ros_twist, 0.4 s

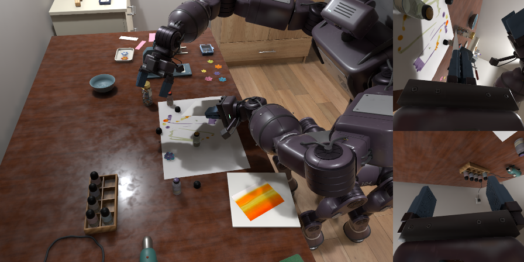R 896 -38 203, 40 43 -81, -71 70 2, 94. L 704 36 133, 75 -53 -40, 33 -23 92, 2. Camera 896 817 803, -13 -71 -69, -99 16 2

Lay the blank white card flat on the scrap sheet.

right_twist: {linear: {x: 0.000, y: 0.000, z: 0.000}, angular: {x: 0.00, y: 0.00, z: 0.00}}
right_gripper: {position: 0.094}
left_twist: {linear: {x: -0.023, y: 0.000, z: -0.198}, angular: {x: 0.30, y: 0.43, z: 0.00}}
left_gripper: {position: 0.000}
